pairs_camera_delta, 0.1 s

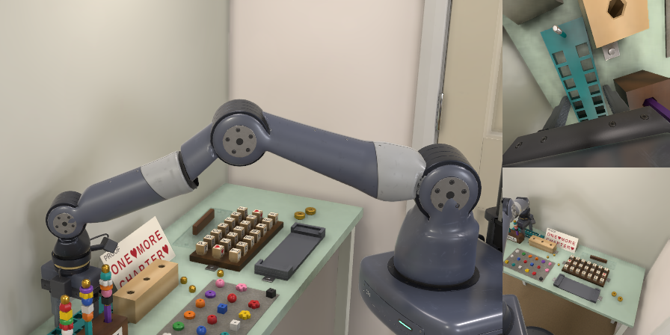R -325 292 1553, -2 94 35, 90 17 -41, 64. Base. Camera 836, 2 -94 -35

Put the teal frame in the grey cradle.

position x=+0 y=+0 z=+0 rotation rx=+0.0 ry=+0.1 rz=+0.0 grip=-40 | base forward=+0 left=+0 turn_left=+0.0
